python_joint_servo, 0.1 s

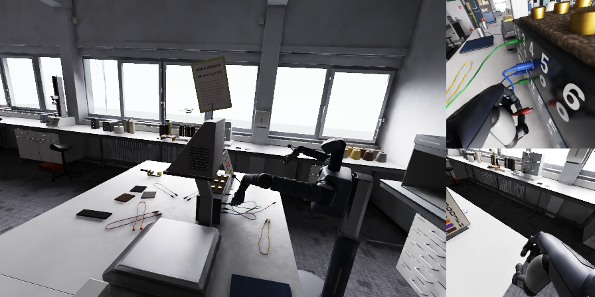R joints 137 88 -115 131 -108 83 -78, 459 -360 223, 31 37 -88, 64 -76 -10, 7, tips 18 32 107, 18 63 108, 7 44 74, -10 40 66, -22 39 60. L joints 98 26 -118 79 -106 96 0, 625 270 32, 43 13 -90, 44 -89 8, 2, tips 18 -34 106, 19 -57 108, 6 -45 63, -10 -43 56, -22 -41 51. Torso joints 721. Base. Camera 58 1349 761, 51 -82 -25, -84 -54 7
right.servo_j([2.397, 1.534, -2.008, 2.279, -1.887, 1.456, -1.353])
right.gripper.move(0.007)
right.move_thumb(0.018, 0.032, 0.107)
right.move_index(0.018, 0.063, 0.108)
right.move_middle(0.007, 0.044, 0.074)
right.move_ring(-0.010, 0.040, 0.066)
right.move_little(-0.022, 0.039, 0.060)
left.servo_j([1.709, 0.448, -2.061, 1.385, -1.850, 1.679, -0.004])
left.gripper.move(0.002)
left.move_thumb(0.018, -0.034, 0.106)
left.move_index(0.019, -0.057, 0.108)
left.move_middle(0.006, -0.045, 0.063)
left.move_ring(-0.010, -0.043, 0.056)
left.move_little(-0.022, -0.041, 0.051)
torso.move(0.721)
base.move(0.000, 0.000, 0.000)

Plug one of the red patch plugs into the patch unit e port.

right.move_index(0.018, 0.064, 0.108)
right.move_little(-0.021, 0.039, 0.060)
left.servo_j([1.709, 0.449, -2.061, 1.389, -1.851, 1.679, -0.002])
left.gripper.move(0.000)
left.move_thumb(0.018, -0.038, 0.105)
left.move_index(0.020, -0.052, 0.105)
left.move_middle(0.006, -0.045, 0.064)
left.move_ring(-0.010, -0.042, 0.056)
left.move_little(-0.021, -0.041, 0.051)
